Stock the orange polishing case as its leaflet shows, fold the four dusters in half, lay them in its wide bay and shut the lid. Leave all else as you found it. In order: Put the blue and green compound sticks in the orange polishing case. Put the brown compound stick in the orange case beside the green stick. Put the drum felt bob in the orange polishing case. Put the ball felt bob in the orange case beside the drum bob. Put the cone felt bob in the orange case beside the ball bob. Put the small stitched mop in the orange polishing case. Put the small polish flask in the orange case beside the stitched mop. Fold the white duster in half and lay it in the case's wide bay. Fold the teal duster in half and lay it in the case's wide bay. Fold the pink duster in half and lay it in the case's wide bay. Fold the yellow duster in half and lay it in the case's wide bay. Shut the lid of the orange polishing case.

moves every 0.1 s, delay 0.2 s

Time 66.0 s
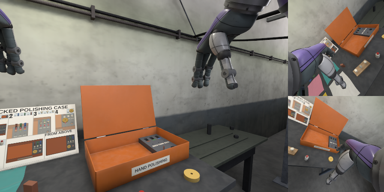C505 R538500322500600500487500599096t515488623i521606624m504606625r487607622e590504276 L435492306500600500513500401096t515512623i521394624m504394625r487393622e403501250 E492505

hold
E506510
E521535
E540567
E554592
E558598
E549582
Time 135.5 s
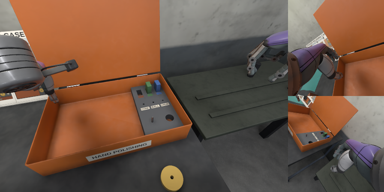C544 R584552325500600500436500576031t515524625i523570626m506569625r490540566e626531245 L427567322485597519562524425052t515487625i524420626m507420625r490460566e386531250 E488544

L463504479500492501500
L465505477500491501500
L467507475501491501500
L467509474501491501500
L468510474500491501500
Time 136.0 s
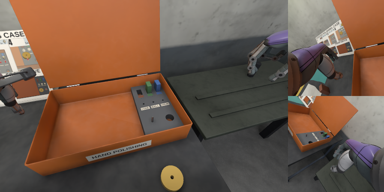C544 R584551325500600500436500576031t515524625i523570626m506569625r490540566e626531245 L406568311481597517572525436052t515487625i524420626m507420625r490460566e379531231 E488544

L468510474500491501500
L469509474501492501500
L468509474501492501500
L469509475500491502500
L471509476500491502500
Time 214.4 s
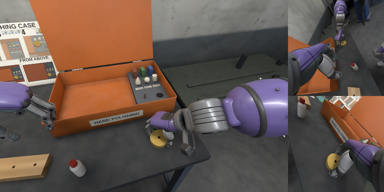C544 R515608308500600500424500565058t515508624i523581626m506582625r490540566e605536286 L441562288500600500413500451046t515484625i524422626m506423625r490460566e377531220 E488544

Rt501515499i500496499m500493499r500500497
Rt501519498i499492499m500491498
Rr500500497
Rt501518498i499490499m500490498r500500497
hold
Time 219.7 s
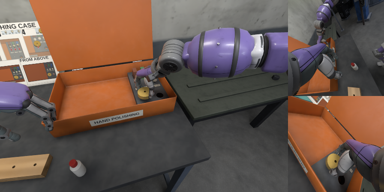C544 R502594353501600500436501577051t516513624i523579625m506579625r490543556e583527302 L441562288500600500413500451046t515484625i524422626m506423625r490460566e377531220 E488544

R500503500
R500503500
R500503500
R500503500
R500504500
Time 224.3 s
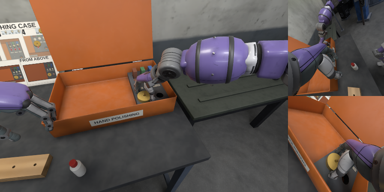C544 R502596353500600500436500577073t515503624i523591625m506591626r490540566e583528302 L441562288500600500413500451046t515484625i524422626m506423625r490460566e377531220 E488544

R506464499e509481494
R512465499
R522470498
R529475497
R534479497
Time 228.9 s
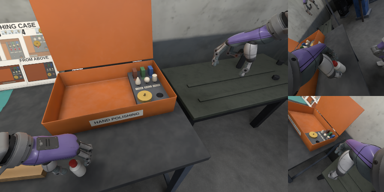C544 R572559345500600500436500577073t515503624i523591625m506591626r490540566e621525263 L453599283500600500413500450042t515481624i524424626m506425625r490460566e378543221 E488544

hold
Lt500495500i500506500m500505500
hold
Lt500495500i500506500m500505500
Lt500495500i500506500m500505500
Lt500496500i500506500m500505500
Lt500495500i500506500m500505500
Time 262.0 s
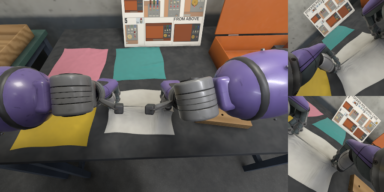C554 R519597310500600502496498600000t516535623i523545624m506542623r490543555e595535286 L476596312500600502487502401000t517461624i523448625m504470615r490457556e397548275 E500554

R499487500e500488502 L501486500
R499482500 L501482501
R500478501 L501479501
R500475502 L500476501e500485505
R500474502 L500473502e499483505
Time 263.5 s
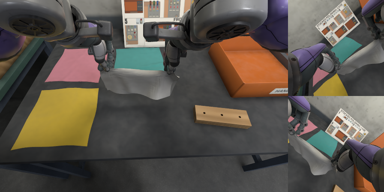C554 R519559319500600502496498600000t516535623i523545624m506542623r490543555e596513285 L476558321500600502487502401000t517460624i524447625m504470615r490457556e400528282 E500554

R500485507 L499485507
R500489505 L500491504t505468480
R500495502 L500495502t506471482
L500498501
hold
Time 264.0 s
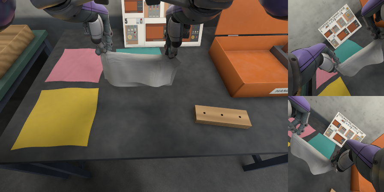C554 R519551323500600502496498600000t516535623i523545624m506542623r490543555e595510285 L476551324500600502487502401000t514451620i524446626m504468616r490457556e401525283 E500554

Lm499503498
hold
hold
hold
hold
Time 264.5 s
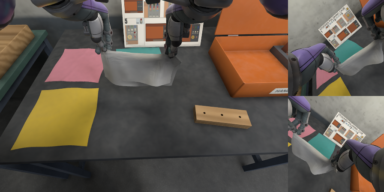C554 R519551323500600502496498600000t516535623i523545624m506542623r490543555e595510285 L476551324500600502487502401000t514451620i525446626m504468616r490457556e402525284 E500554

hold
hold
hold
hold
hold
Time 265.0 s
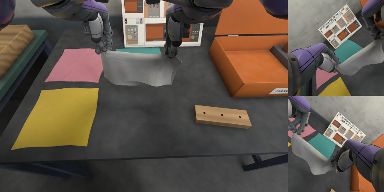C554 R519551323500600502496498600000t516535623i523545624m506542623r490543555e595510285 L476551324500600502487502401000t514451620i525446626m504468616r490457556e402525284 E500554

hold
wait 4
B500499500
B500496500
B500493500
B501491501
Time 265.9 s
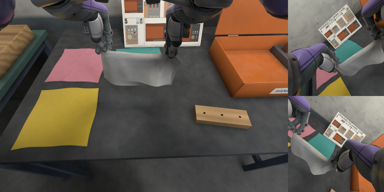C554 R519551323500600502496498600000t516535623i523545624m506542623r490543555e595510285 L476551324500600502487502401000t514451620i525446626m504468616r490457556e402525284 E500554

B501489501
B501487501
B501484501
B501481501
B501479502
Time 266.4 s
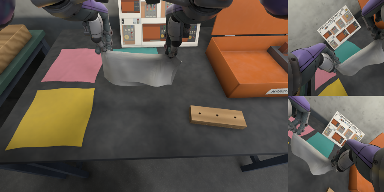C554 R519551323500600502496498600000t516535623i523545624m506542623r490543555e596510285 L476551324500600502487502401000t514451620i525446626m504468616r490457556e403525284 E500554

B501477502
B501476502
B502474502
B502471502
B502470502
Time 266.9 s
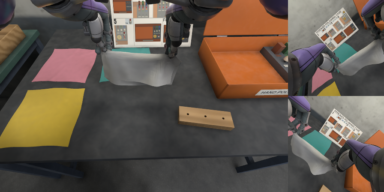C554 R519551323500600502496498600000t516535623i523545624m506542623r490543555e597510285 L476551324500600502487502401000t514451620i525446626m504468616r490457556e403525284 E500554

B502469502
B502467502
B502465503
B502464503
B502463503
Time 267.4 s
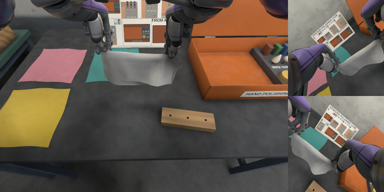C554 R519551323500600502496498600000t516535623i523545624m506542623r490543555e597510285 L476551324500600502487502401000t514451620i525446626m504468616r490457556e403525283 E500554

B502462502
B503461503
B503461503
B502461503
B502460503
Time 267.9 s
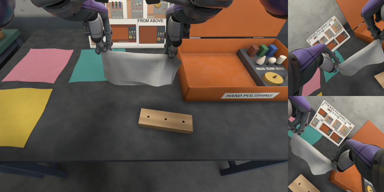C554 R519551323500600502496498600000t516535623i523545624m506542623r490543555e597510285 L476551324500600502487502401000t514451620i525446626m504468616r490457556e403525284 E500554

B502460503
B503460503
B503460503
B502461503
B502461503
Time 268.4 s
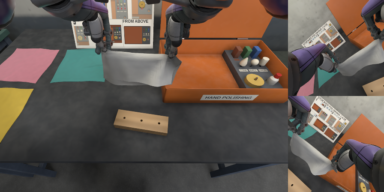C554 R519551323500600502496498600000t516535623i523545624m506542623r490543555e595510285 L476551324500600502487502401000t514451620i525446626m504468616r490457556e401525283 E500554

B502462502
B502464502
B502464503
B503465503
B502466502
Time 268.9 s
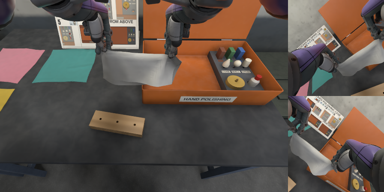C554 R519551323500600502496498600000t516535623i523545624m506542623r490543555e597510285 L476551324500600502487502401000t514451620i525446626m504468616r490457556e403525283 E500554

B502467502
B502469502
B502471502
B501473502
B501475502
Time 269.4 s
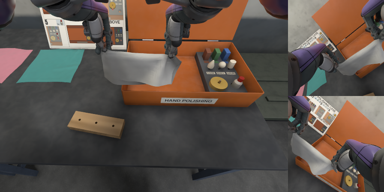C554 R519551323500600502496498600000t516535623i523545624m506542623r490543555e596510285 L476551324500600502487502401000t514451620i525446626m504468616r490457556e403525284 E500554

B502477502
B502480502
B501481502
B501484501
B501486501
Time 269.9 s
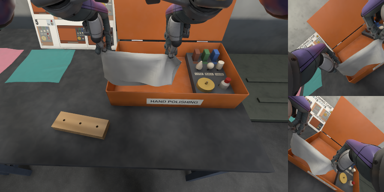C554 R519551322500600502496498600000t516535623i523545624m506542623r490543555e596510285 L476551324500600502487502401000t514451620i525446626m504468616r490457556e402525283 E500554

B500488501
B500491501
B501494500
B501496500
hold
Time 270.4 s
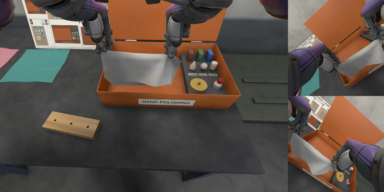C554 R519551323500600502496498600000t516535623i523545624m506542623r490543555e595510285 L476551324500600502487502401000t514451620i525446626m504468616r490457556e402525284 E500554

hold
hold
hold
hold
hold
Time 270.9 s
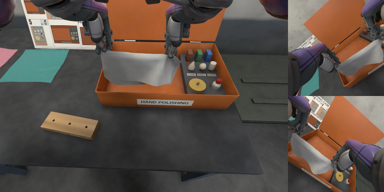C554 R519551323500600502496498600000t516535623i523545624m506542623r490543555e595510285 L476551324500600502487502401000t514451620i525446626m504468616r490457556e402525284 E500554

hold
hold
hold
hold
hold
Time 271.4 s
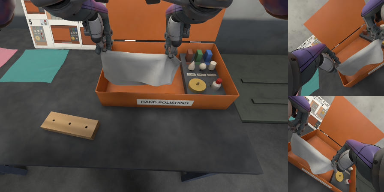C554 R519551323500600502496498600000t516535623i523545624m506542623r490543555e595510285 L476551324500600502487502401000t514451620i525446626m504468616r490457556e402525284 E500554

hold
hold
hold
hold
hold
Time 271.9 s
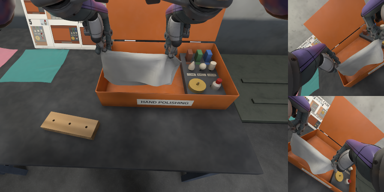C554 R519551323500600502496498600000t516535623i523545624m506542623r490543555e595510285 L476551324500600502487502401000t514451620i525446626m504468616r490457556e401525284 E500554

hold
R501505501 L501505501
R502511503 L502511503
R504515505 L504515505
R504516505 L504517505
R504518505 L504518505
R505519506 L504519506
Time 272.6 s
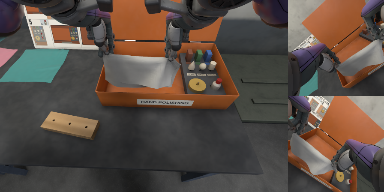C554 R520556324500600502496498600000t516535623i523545624m506542623r490543555e596513285 L477556326500600502487502401000t514451620i525446626m504468616r490457556e402529284 E500554

R505520506 L504520506
R504520506 L504520506
R503520506 L503520506500500500500
R502520506499500500500e502508500 L501520506499500500500
R501520506498500500500e500507501 L501520506498500500500
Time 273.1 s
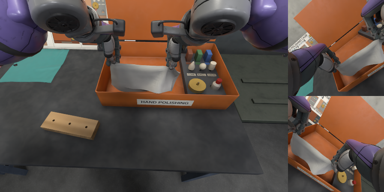C554 R522567327500600502496498600000t516535623i523545624m506542623r490543555e598520285 L479566329500600502487502401000t514451620i525446626m504468616r490457556e404534285 E500554

R500519507498500500500e498507502 L500519507498500500500
R501517509498500500500 L500517509499500500500
R501516512498500500500 L500516512498500500500
R501513515498500500500 L501513515498500500500
R501510517498500500500 L500510517498500500500
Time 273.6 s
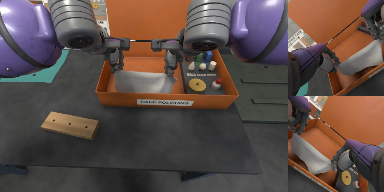C554 R523577331500600498496502600000t516535623i523545624m506542623r490543555e596524286 L480577333500600498487498401000t514451620i525446626m504468616r490457556e405539285 E500554

R501508518498500501500 L500508518498500500500e506499505
R500507518498500501500 L501507518498500500500
R501506515 L501506515499500500500
R501504512499500500500 L500505512499500500500
R500502507 L500502507
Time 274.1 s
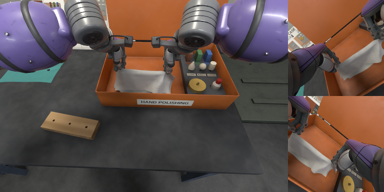C554 R523582341500600494496506600000t516535623i523545624m506542623r490543555e594527288 L480582342499600494487494401000t514451620i525446626m504468616r490457556e409540288 E500554

hold
hold
hold
hold
hold
R501503504 L499503504
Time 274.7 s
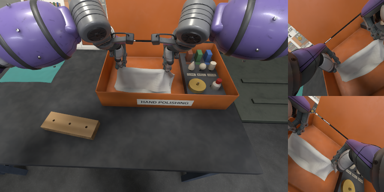C554 R523583343499600493496507600000t516535623i523545624m506542623r490543555e593527288 L480583345499600493487493401000t514451620i525446626m504468616r490457556e410540288 E500554

R501505509 L500506509499500500500
R500507512499500500500 L500508512
R500509515498500500500e492500505 L500509514498500500500
R501510516498500500500 L500509516
R501509516498500500500 L500509517499500500500
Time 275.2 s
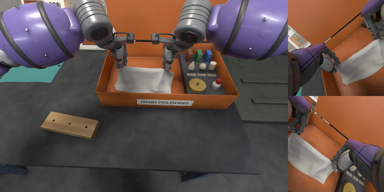C554 R523586348499600491496509600000t516535623i523545624m506542623r490543555e590528290 L480586350499600491487491401000t514451620i525446626m504468616r490457556e413541290 E500554

R501510516 L500510516498500500500
R501511516498500500500 L500511516
R501512516498500500500 L501511516499500500500
R501511516498500500500 L500511516498500500500
R501512515 L500512516498500500500
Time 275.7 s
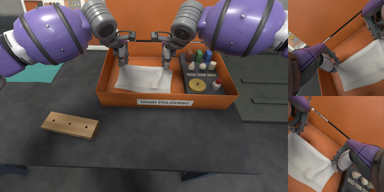C554 R524592357500599487496513599000t516536623i523545624m506542623r490543555e585531293 L481592358499599488487488402000t514451620i525446626m504468616r490457556e419543293 E500554

R501512515499500500500 L500512515498500500500
R501512515498500500500 L500512515
R501512515498500500500 L500512514499500501500
R500512514 L501512514498500501500
R501510513499500500500 L501511514
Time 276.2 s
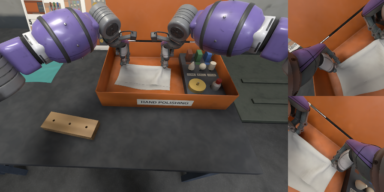C554 R524599365499599483496517598000t516536623i523545624m506542623r490543555e578535296 L481598367499599484487484402000t514451620i525446626m504468616r490457556e426545295 E500554

R501509512 L500509512
R500508509 L500507509500500500500
R500505505500500500500 L500504505
hold
R501500500
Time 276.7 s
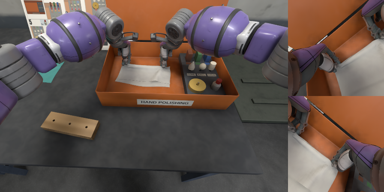C554 R524603370499598482496518598000t516536623i523545624m506542623r490543555e573538297 L481603372499598482487482403000t514451620i525446626m504468616r490457556e433546297 E500554

hold
Rt504534483m498487491 Lt505474485i494521490m500502499
Rt502525489i497492495m499496495r500499502 Lt504485492i496513494m501493503r500501502
Rt500505498i500510501m501514501r500497506 Lt501507501i498498498m502481506r500501505
Rt499491502i500521502m501524503r500498506 Lt500524504i499486500m502470509r500503509
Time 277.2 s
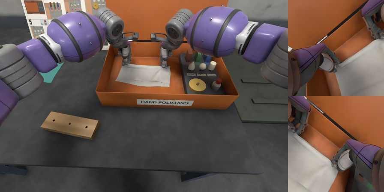C554 R524603370499598482496518598000t517536623i524545624m506542623r490543556e573538297 L481603372499598482487482402000t515450620i525446626m505467617r490457556e433546297 E500554

Rt498486502i499521501m500523502r500498507 Lt500528505i499486500m501467510
Ri499515500m499516501r500499505 L500500500t498527504i499489500m501475506r500501505
Rt499495501i499506500m499506501 Lt500509501i500496500
Rm500501501 Lt500501500i501500500m500497500
Lt500497500
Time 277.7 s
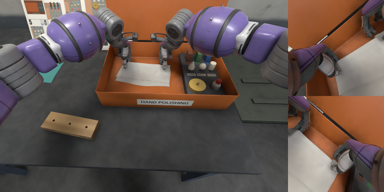C554 R525603370499598482496518598030t515524624i524569625m506570625r490540565e573538297 L481603372499598482487482402032t515478625i523430625m506432625r490460566e433546297 E500554

Li500501500
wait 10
R500496500 L500496500
R500492500 L500492500e498493502
R500487500e502490501 L500488500
R500484499 L500485499
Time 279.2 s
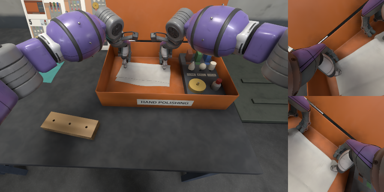C554 R524602370499598482496518598030t515525625i523569625m506569626r490540566e573537297 L481601372499598482487482402029t515475625i524431625m506431625r490460566e432545297 E500554

R499481498 L500480498
R500479497 L500479497
R500476496 L500477496
R500477495 L500478495
R500486496 L499486496
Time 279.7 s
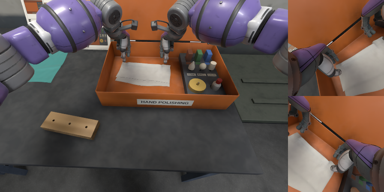C554 R524590369499598482496518598030t515525625i523569625m506569626r490540566e576531297 L481590371499598482487482402029t515475625i524431625m506431625r490460566e430540298 E500554

R500495499
hold
L501500501
R500501499 L501500499
R499503494 L500503495
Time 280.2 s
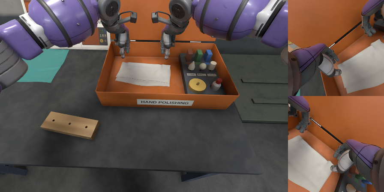C554 R524587368499598482496518598030t515525625i523569625m506569626r490540566e577529297 L481587370499598482487482402029t515475625i524431625m506431625r490460566e429539298 E500554

R498506489 L499506491
R498508484 L500508487
R498509481e511500495 L500510485
R498510479e511500495 L501512483
R497511478e509502496 L500512483
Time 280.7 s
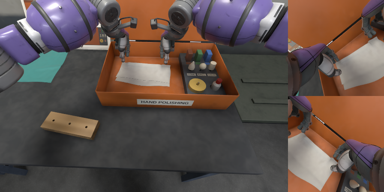C554 R523591361499598482496518598030t515525625i523569625m506569626r490540566e581530295 L481590364499598482487482402029t515475625i524431625m506431625r490460566e425541296 E500554

R497512478 L500513483
R497512479 L500513484
R498514482 L500514486
R499516485 L500515489e494504496
R499515489 L500514493
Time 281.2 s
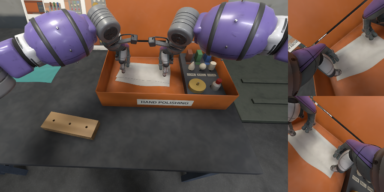C554 R522597350499598482496518598030t515525625i523569625m506569626r490540566e586533293 L481597356499598482487482402029t515475625i524431625m506431625r490460566e419546292 E500554

R500513493 L500511495
R500507497 L500506497
R500502499
hold
L500500500
